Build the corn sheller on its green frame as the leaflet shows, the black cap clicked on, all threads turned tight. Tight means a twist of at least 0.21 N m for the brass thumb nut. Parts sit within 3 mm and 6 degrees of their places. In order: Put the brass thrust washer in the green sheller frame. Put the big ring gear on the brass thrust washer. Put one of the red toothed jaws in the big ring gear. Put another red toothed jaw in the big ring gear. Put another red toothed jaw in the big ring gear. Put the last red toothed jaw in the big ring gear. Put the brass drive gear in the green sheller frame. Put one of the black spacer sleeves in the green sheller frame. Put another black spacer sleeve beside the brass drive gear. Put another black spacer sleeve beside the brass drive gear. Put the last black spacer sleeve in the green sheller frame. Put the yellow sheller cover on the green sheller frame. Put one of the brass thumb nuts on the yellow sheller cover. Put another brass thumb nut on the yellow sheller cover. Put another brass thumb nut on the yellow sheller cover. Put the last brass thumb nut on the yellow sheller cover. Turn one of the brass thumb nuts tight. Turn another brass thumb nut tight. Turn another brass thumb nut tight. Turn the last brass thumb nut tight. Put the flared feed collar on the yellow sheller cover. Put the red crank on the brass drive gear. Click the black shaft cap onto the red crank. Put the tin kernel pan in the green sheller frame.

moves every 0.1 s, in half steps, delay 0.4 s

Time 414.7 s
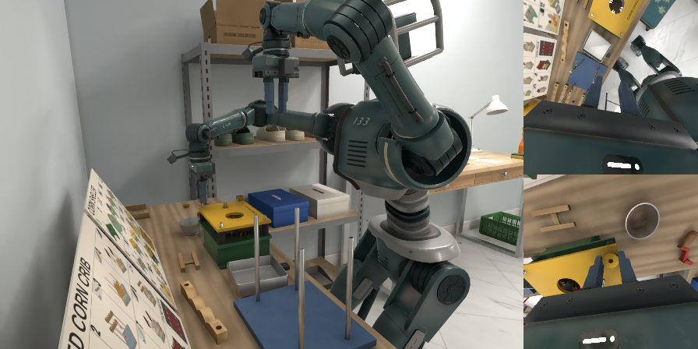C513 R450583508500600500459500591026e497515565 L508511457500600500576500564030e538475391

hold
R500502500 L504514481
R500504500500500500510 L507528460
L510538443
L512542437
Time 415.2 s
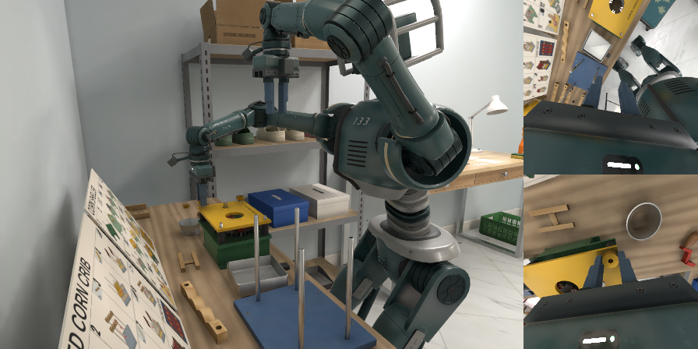C513 R450585508500600500459500591026e497516565 L508511457500600500576500564030e538475391

R500500500 L510540443
R500496500 L509530457
R500472500 L504516477
R500444504
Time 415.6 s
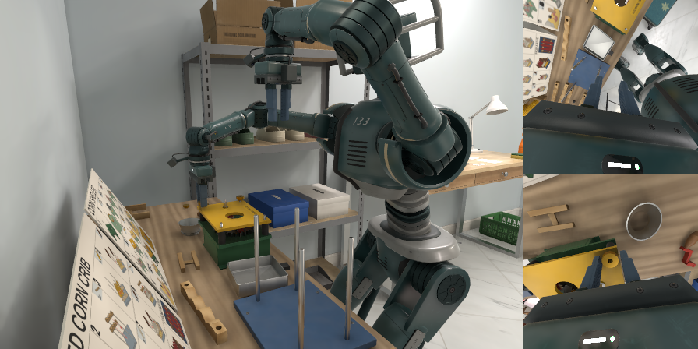C513 R450585508500600500459500591036e497516565 L509516450500600500576500564030e540478383

R497434521 L500500500
R493444543
R490482568
R488518586
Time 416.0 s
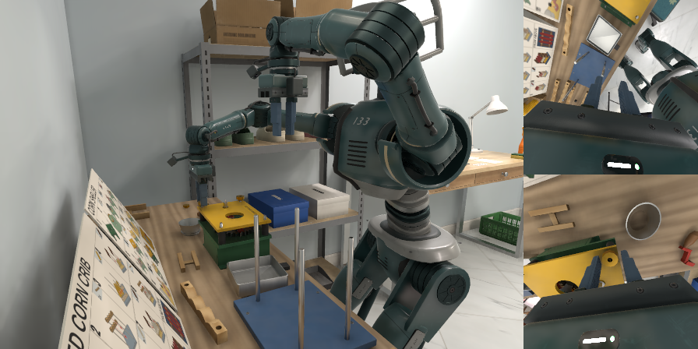C513 R450583508501600500459500591036e497515566 L511523440500600500576500564030e543483374

R487536597
R487538597
R487536597e526514539
R486536594
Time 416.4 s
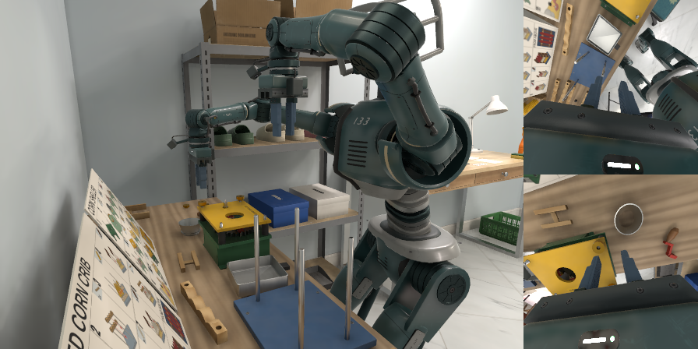C513 R449572517500600500459500591036e501512571 L511523440500600500576500564030e543483374

R486536594
R488536595
R486536594
R486536594
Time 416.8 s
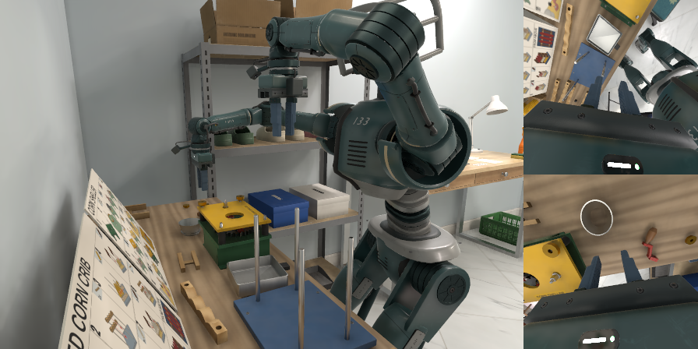C513 R446580538501600500459501591036e507516581 L511523440500600500576500565030e543484374

R487536597500502500500
R488534595
R486534594
R485534591502500501500
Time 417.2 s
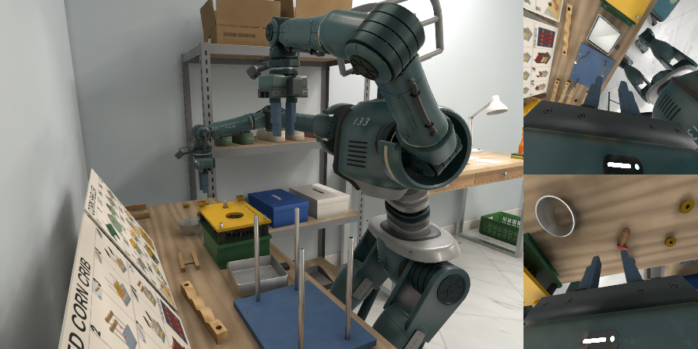C513 R443588559501600500459501591036e511521587 L511523440500600500576500564030e543484374

R488534586
R489528573502500501503
R493520551
R495510527
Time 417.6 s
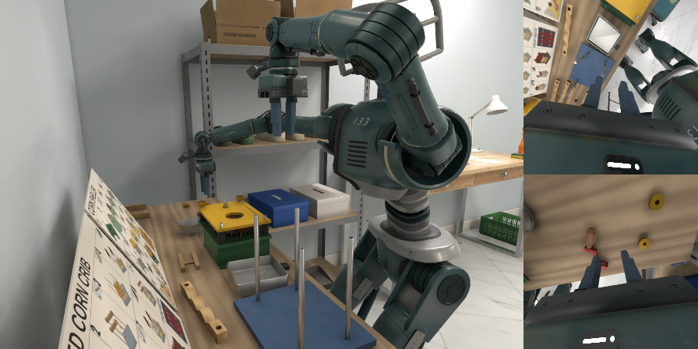C513 R441596580501600499460501592036e513526589 L511523440500600500576500564030e543484374

R498504511
hold
R499500502
hold
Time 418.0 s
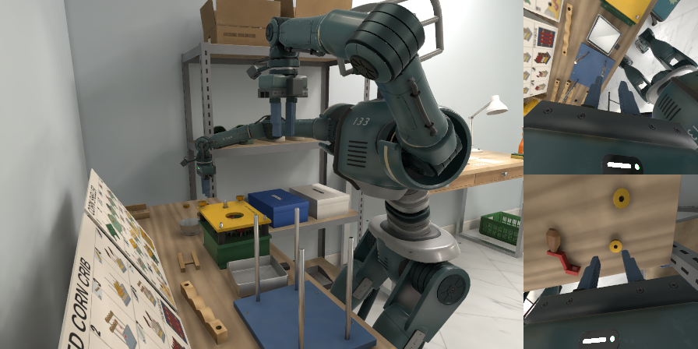C513 R438602596501600500460501592039e511530587 L511523440500600500576500564030e543484374

hold
hold
R497520501
R495540501
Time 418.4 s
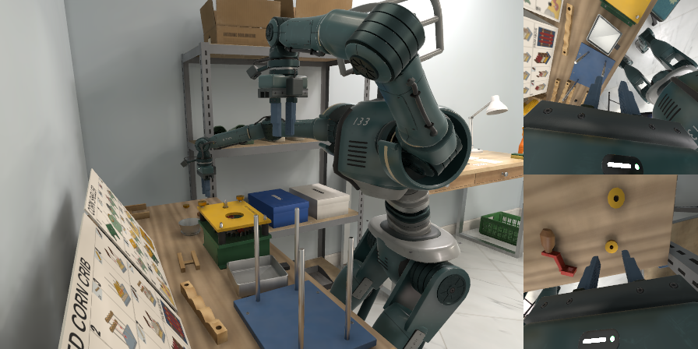C513 R438603597501600500460500592039e510531587 L511523440500600500576500564030e543484374

R496546500 L500500500
R498542499
R500534500
R500526500
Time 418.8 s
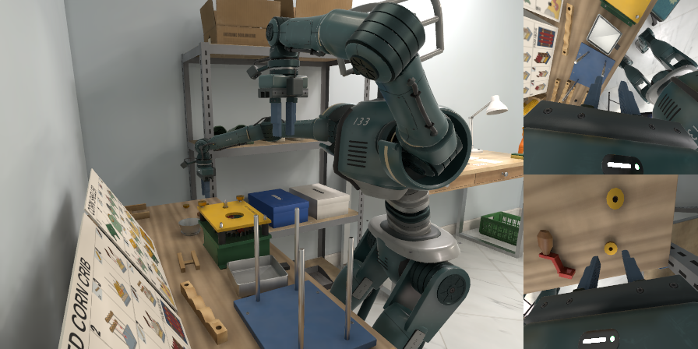C513 R438606598501600500460500592039e510531586 L511523440500600500576500564030e543484374

R500514500
hold
R500500500
R500500500501500498460
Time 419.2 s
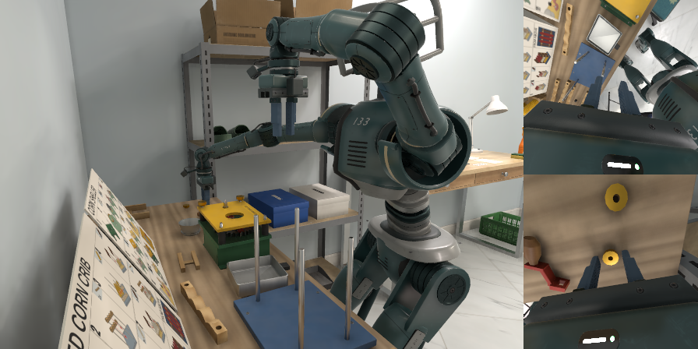C513 R437614598501600500460500592039e507536583 L511523440500600500576500564030e543484374

hold
hold
hold
hold
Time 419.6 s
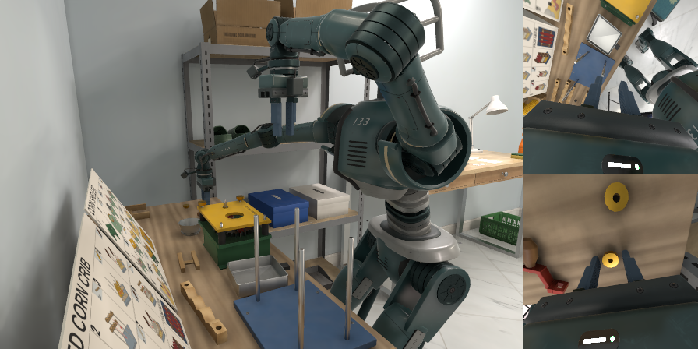C513 R437615598501600500460500592038e507537583 L511523440500600500576500564030e543484374

hold
R502472497
R504442489e516456524
R518428466
R531428444
R538430432
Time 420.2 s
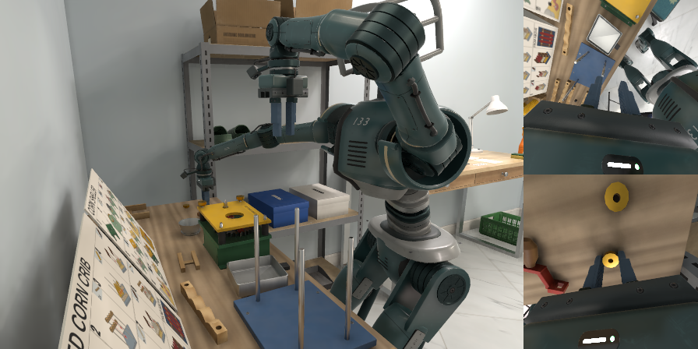C513 R437615598501600500460500592026e507537582 L511523440500600500576500564030e543484374

R538432427498500499500
R539434426
R539436426
R539440423
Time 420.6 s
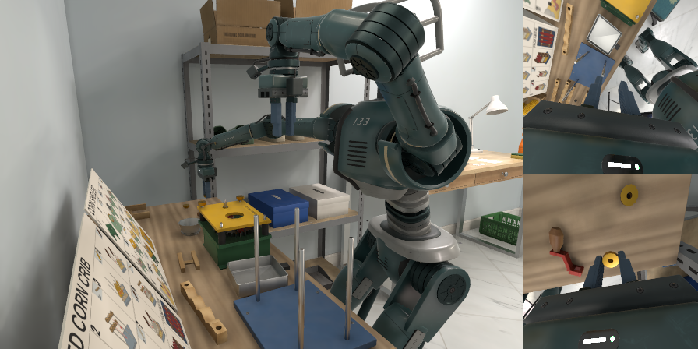C513 R441601591501600501460500592026e513527590 L511523440500600500576500564030e543484374

R540446421
R545456417
R547464414e499484497
R546474411e492480490
